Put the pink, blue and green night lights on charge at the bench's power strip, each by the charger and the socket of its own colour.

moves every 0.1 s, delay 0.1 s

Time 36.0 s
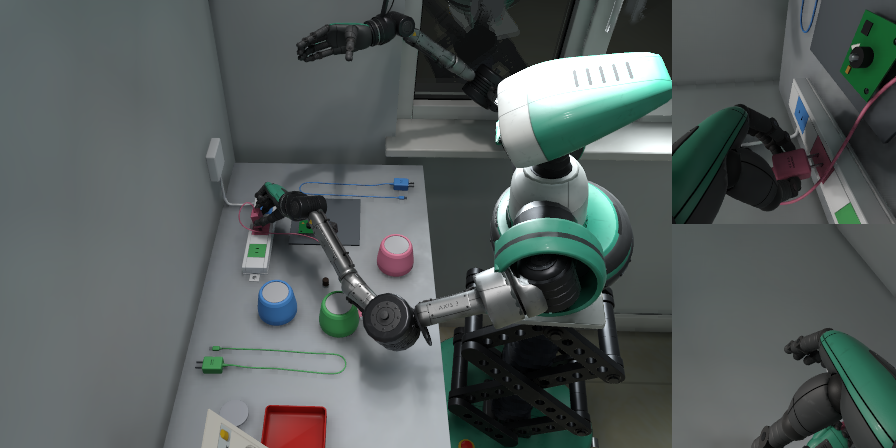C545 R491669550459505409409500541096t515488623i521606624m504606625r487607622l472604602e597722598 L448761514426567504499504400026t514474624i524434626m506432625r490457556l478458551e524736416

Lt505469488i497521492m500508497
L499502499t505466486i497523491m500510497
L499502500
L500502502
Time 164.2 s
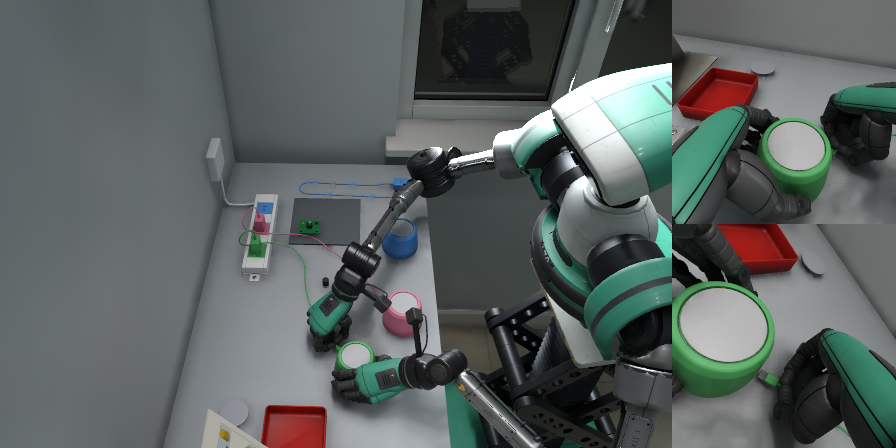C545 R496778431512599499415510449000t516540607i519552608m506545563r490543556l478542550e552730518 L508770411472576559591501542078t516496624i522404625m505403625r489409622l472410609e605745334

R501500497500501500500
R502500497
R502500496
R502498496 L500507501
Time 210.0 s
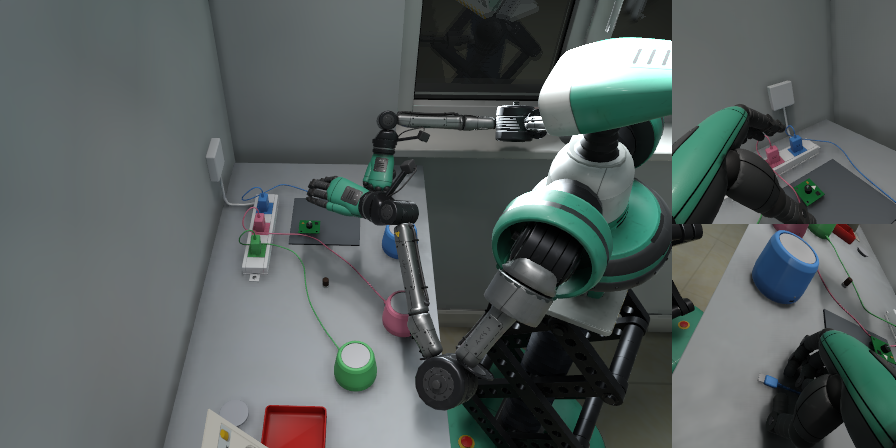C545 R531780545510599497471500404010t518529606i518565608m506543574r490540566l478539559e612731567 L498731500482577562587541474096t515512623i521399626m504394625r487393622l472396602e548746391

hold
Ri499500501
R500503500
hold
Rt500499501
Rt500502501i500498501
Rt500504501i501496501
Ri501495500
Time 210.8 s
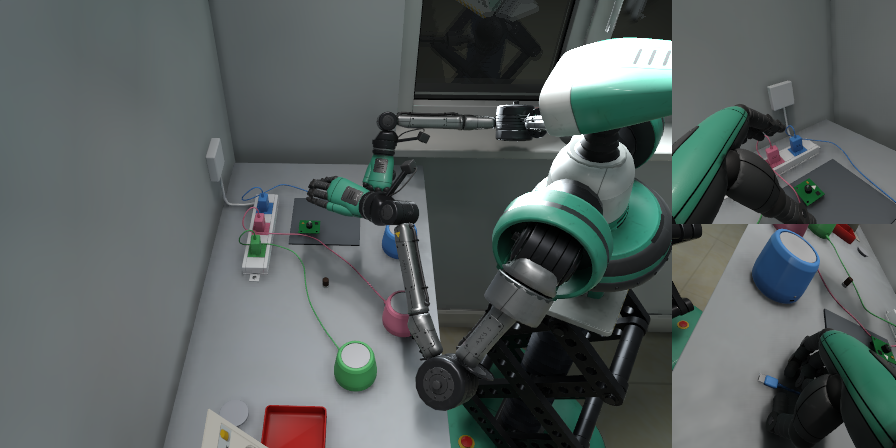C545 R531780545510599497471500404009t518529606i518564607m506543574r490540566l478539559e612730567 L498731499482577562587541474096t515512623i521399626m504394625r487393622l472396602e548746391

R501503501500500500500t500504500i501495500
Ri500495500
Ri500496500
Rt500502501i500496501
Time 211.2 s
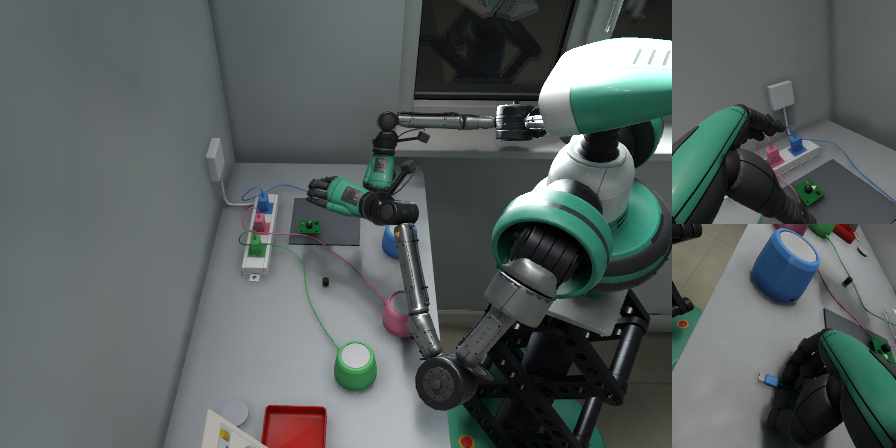C545 R531780545510599497470500404002t518534606i519558607m506543574r490540566l478539559e612730567 L498731500482577562587541474096t515512623i521399626m504394625r487393622l472396602e548746391

Rt499503501i500496501
Ri501496501
Rt500503500
Rt500503500i500498500
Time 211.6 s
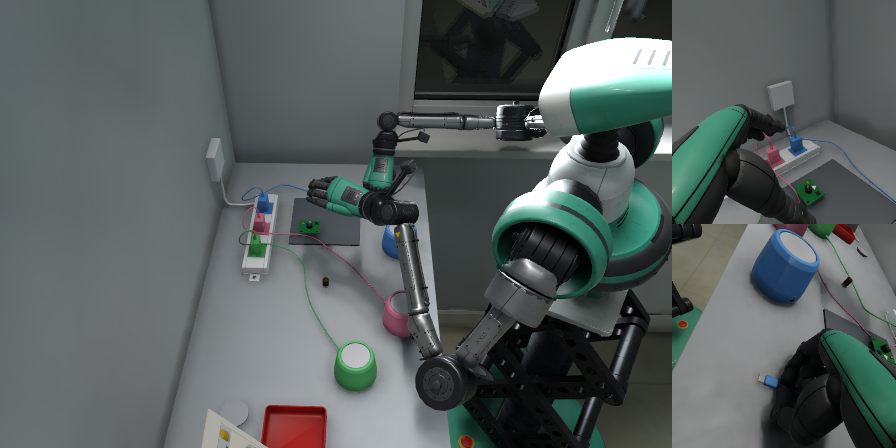C545 R531780545510599497470500404000t517537606i519553608m506543574r490540566l478539559e612730567 L498731499482577562587541474096t515512623i521399626m504394625r487393622l472396602e548746391

Rt500499500
Rt500502499i500496499m500500498r500500498l501500499
Rt501503498i501496498m500500497r500500497l501500497
Rm500500497r500500497
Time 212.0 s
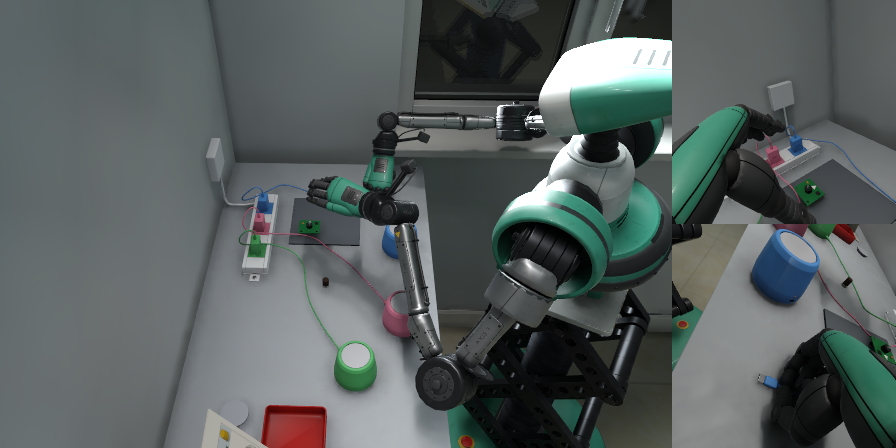C545 R531780545510599497471500404000t517538606i519552607m506543574r490540566l478539559e612730567 L498731499482577562587541474096t515512623i521399626m504394625r487393622l472396602e548746391

Rm500500497r500500497l500500498
Rm500500497r500500497l500500498
hold
Rm500500497r500500497l501501498
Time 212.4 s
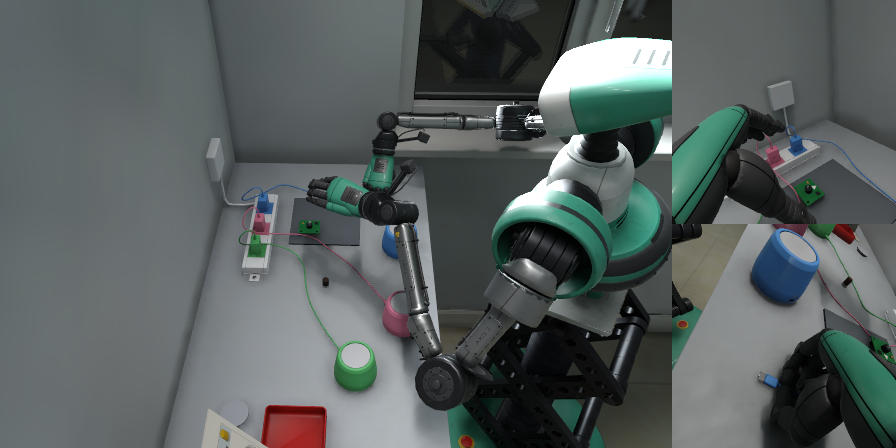C545 R531780545510599497470500404000t518538606i520551607m506543569r490540561l479540555e612730567 L498731499482577562587541474096t515512623i521399626m504394625r487393622l472396602e547746391

Rr500501498l500501498
Rm500501500r500501500l500501500
R501502500m500500502r500501502l500500502
R501501500m500500503
R501500500r500500502l501499502
R501497500m500500502
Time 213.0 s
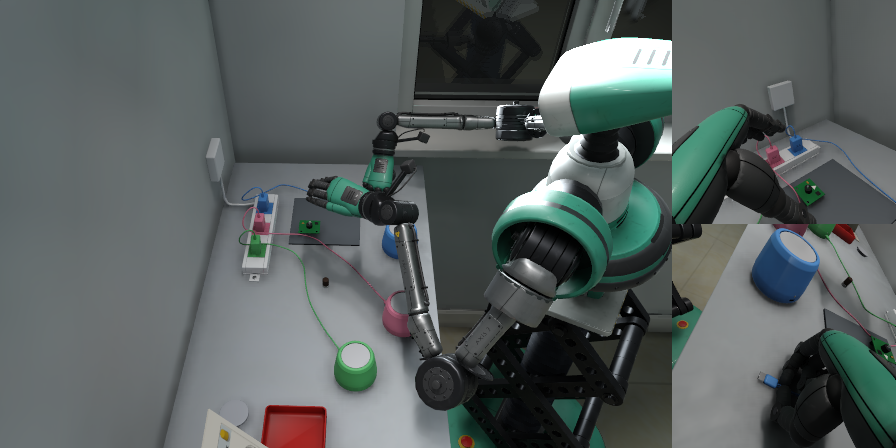C545 R531780545510599497470500404000t518538606i520551607m506543569r490541561l478540555e612730567 L498731500482577562587541474096t515512623i521399626m504394625r487393622l472396602e547746391

R501493500
R500490500i500496498l500500501
R500490500
R500493500
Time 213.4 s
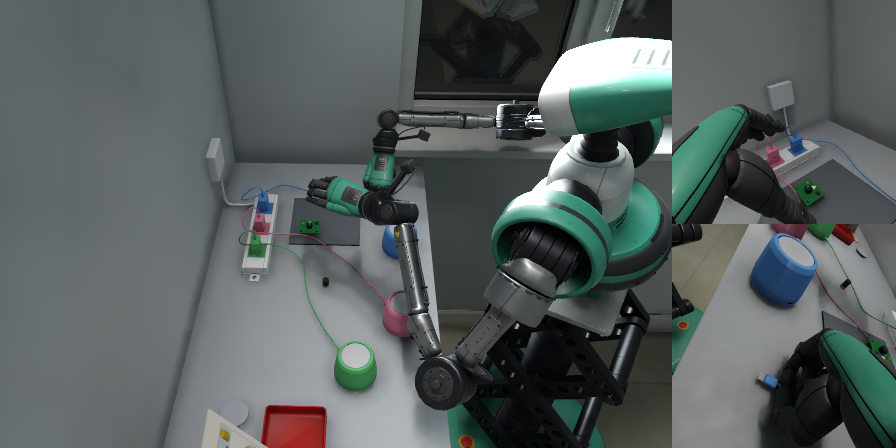C545 R531778545510599497470500404000t518538606i520551607m506543571r490541562l479540556e612730568 L498731500482577562587541474096t515512623i521399626m504394625r487393622l472396602e547746391

Rm500500499
Rl500500499
hold
hold
R501500501 L500500501500501500500 B500500501
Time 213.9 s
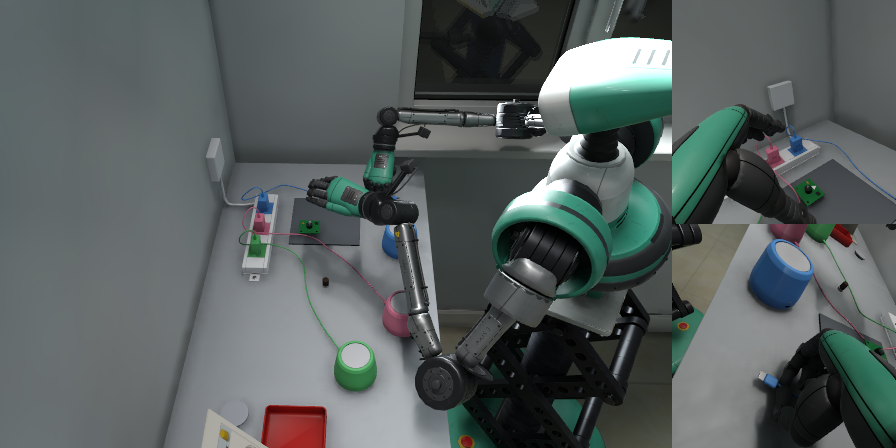C545 R531776545510599497471500404000t517537606i519551607m506543570r490541562l478540556e612729568 L498731500482577562587541474096t515512623i521399626m504394625r487393622l472396602e547746391

R501500503 L500500503 B499500503
R502500504500501500500 L500500505500501500500 B499500505
R503499505 L501499507500501500500 B499501507
R505499506500502500500 L502499509500502500500 B499501508
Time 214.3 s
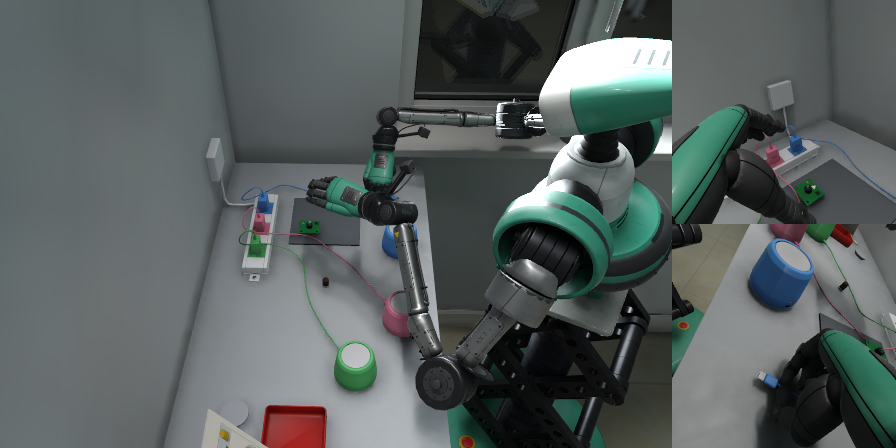C545 R531776545510599497471500404000t517537606i519551607m506543570r490541562l478540556e612729568 L498731500483577562587541474096t515512623i521399626m504394625r487393622l472396602e548747391

R505500508500502500500 L501500510500502500500 B498500510
R506500510500503500500 L502500512500503500500 B498500512
R507500512500503500500 L503499514500503500500 B497500515
R507500512500503500500 L503499516500503500500 B497501516
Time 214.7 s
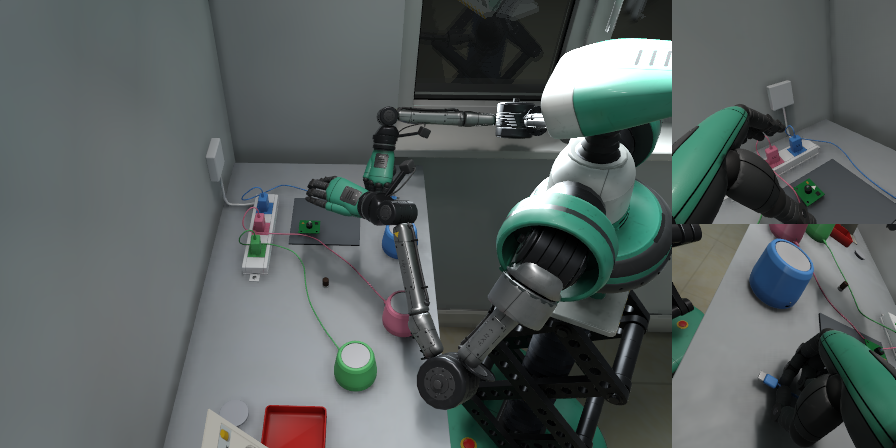C545 R531776545510599497470500404000t517537606i519551607m506543570r490541562l478540556e613729569 L498731500483577562587541473096t515512623i521399626m504394625r487393622l472396602e548747392

R507500513500503500500 L502499517500503500500 B497501518
R509499514500504500500 L503499519501504500500 B497501519
R509500515500504500500 L502500520500504500500 B496500520
R510500517500504500500 L503500521500504500500 B496500521
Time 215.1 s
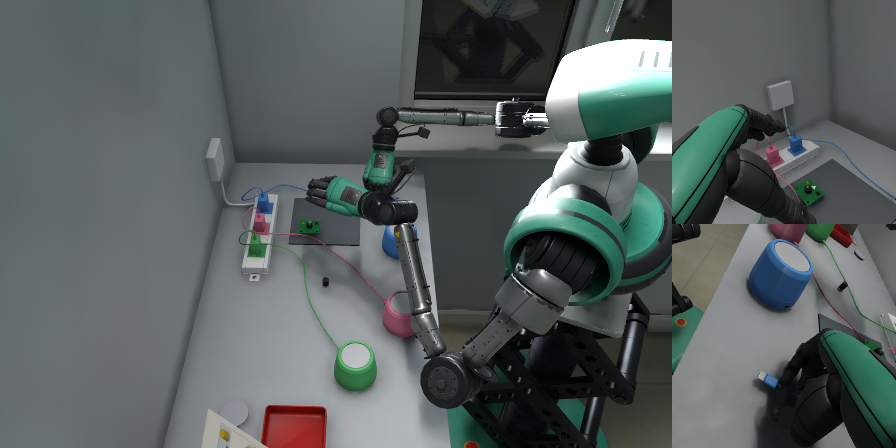C545 R531776545510599497471500404000t517537606i519551607m506543570r490541562l478540556e612729570 L498731499483577562587541474096t515512623i521399626m504394625r487393622l472396602e550748393

R511499518500504500500 L504499522500504500500 B496501522
R511500518500505500500 L504499523501505501500 B496501524
R511500518500505500500 L503500523500505500500 B496501524
R511500519500505500500 L503500524500505500500 B496501525
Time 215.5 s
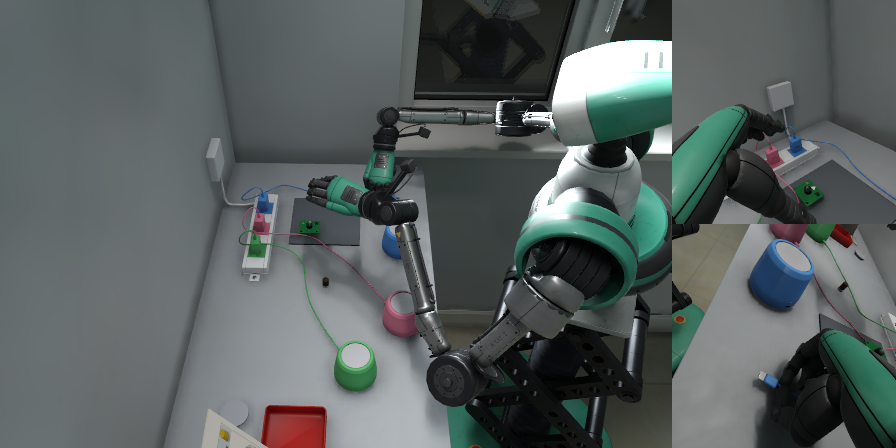C545 R531777545510599497471500404000t517537606i519551607m506543570r490541562l478540556e613729571 L498731500482577562587541474096t515512623i521399626m504394625r487393622l472396602e553749394

R512500520500505500500e515495510 L503499526500505500500 B496501525
R512500519500505499500e515494510 L504500526500505500500 B495501526
R512499520500505500500 L504499525500505500500 B495501526
R512500519500505500500 L504499525501505500500 B495501526
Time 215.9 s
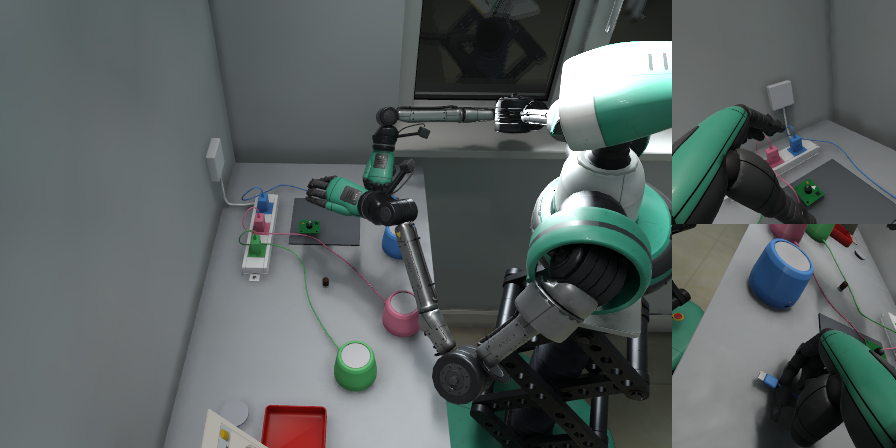C545 R531776545510599497471500404000t517537606i519551607m506543570r490541562l478540556e612728573 L498731500483577561587541473096t515512623i521399626m504394625r487393622l472396602e556748396

R512500520500505500500 L504499524501505500500 B496500526
R511500519500505500500 L503500525500505500500 B496500525
R511500519500505500500 L503499525500505501500 B496501525
R511500519500505500500 L503499524500505501500e492496514 B495501524
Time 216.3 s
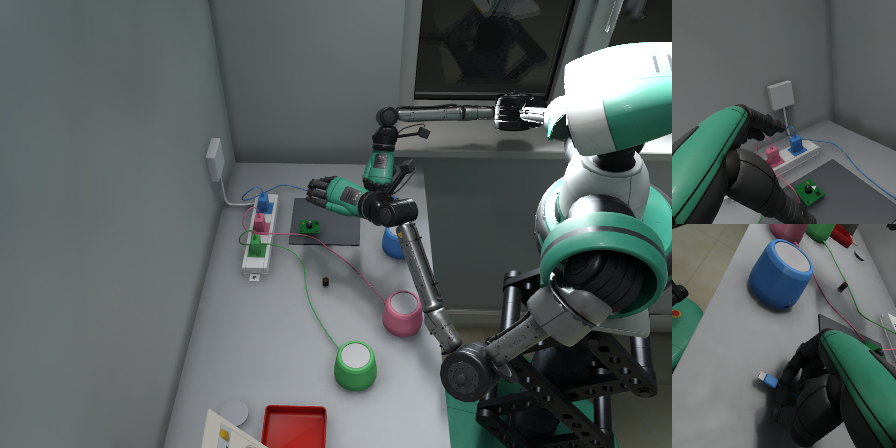C545 R531777545509599497471500404000t517537606i519551607m506543570r490541562l478540556e612727574 L498731499483577562587541474096t515512623i521399626m504394625r487393622l472396602e560748397

R510499518500504500500 L504499522500505500500e492496513 B495501524
R510499516500504499500 L503500521500504500500e493496513 B496501523
R510499516500504500500 L503499521500504500500 B497501522
R509500516500504500500 L502500519500504500500 B497500520
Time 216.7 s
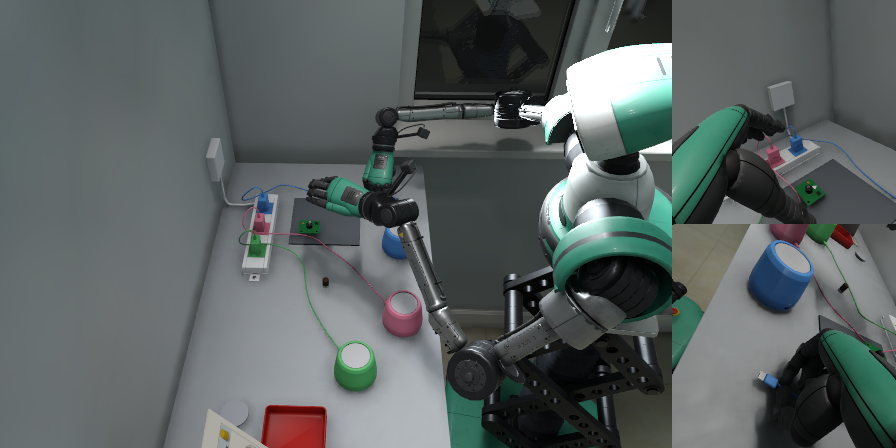C545 R531776544510599497471500404000t517537606i519551607m506543570r490541562l478540556e612725575 L498731499482577561587541474096t515512623i521399626m504394625r487393622l472396602e562746397

R508501515500504500500 L502500519500504500500 B496500518
R508500513500503500500 L503500517501503500500 B497501517
R508499512500503500500 L503499515501503500500 B497501516
R506499510500503500500 L502499513 B498501514
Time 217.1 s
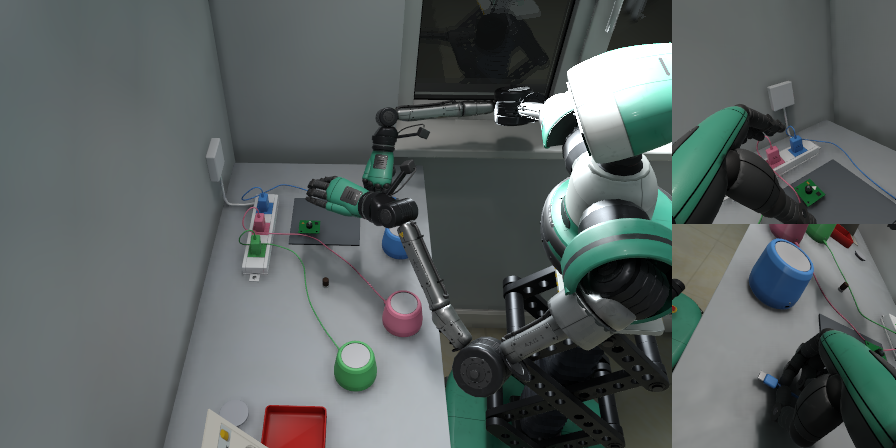C545 R531776544509600497471500404000t517537606i519551607m506543570r490541562l478540556e612723576 L498731499482577562587541474096t515512623i521399626m504394625r487393622l472396602e565745397

R505500509 L501500512500502500500 B498500512
R504500508500502500500 L501500511500502500500 B498500511
R503500507 L501500508500502500500 B498500509
R503500505500501500500 L501499506 B499500507
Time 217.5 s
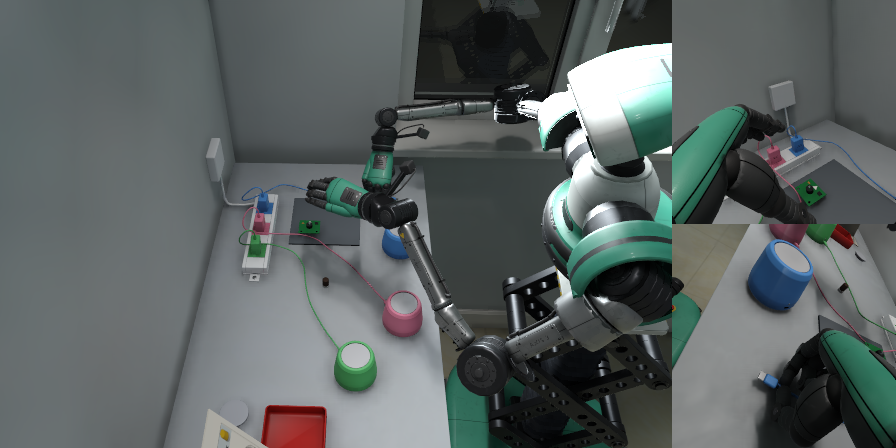C545 R530776544510599497471500404000t517537606i519551607m506543570r490541562l478540556e611722577 L498731499482577562588541474096t515512623i521399626m504394625r487393622l472396602e567744398

R503499503500501500500 L501499504 B499500504
B499500503
L500500501500501500500
hold
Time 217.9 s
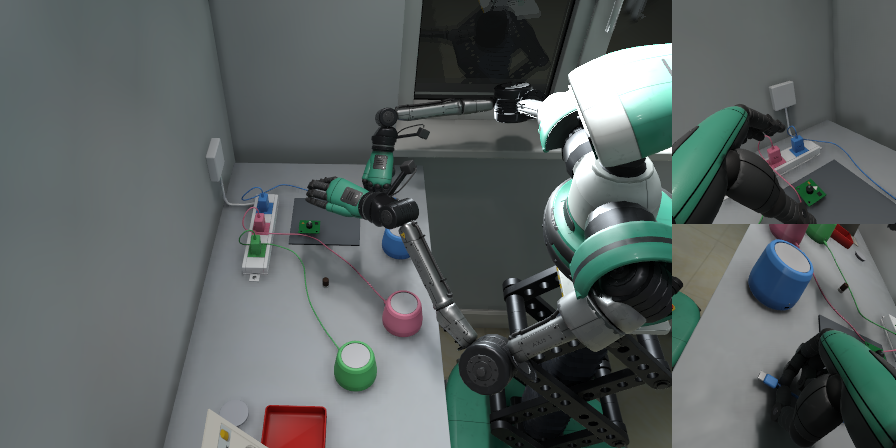C545 R530776544510599497472500404000t517537606i519551607m506543570r490541562l478540556e611721577 L498731499482577562588541475096t515512623i521399626m504394625r487393622l472396602e568744398

R500500500
hold
hold
hold
R499499498500503499500 L512499497500497496500e503502498
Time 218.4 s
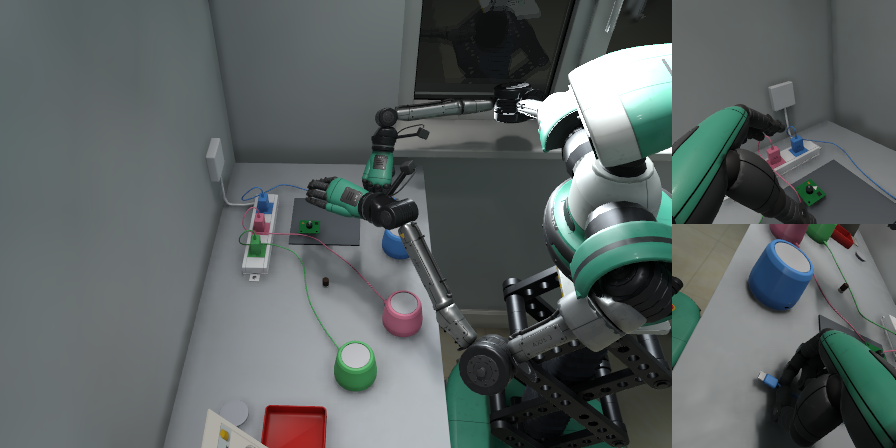C545 R530777544510599497472500404000t517537606i519551607m506543570r490541562l478540556e611721577 L498731498482577562587541474096t515512623i521399626m504394625r487393622l472396602e568744398

R497498495499506498500 L526500495501493492500e504503493
R495497492498510496500 L542505493502487488500e511510495
R494496489498513495500 L551512492502483485500e519519503
R493496488498515495500 L555520493503480484500e521519503
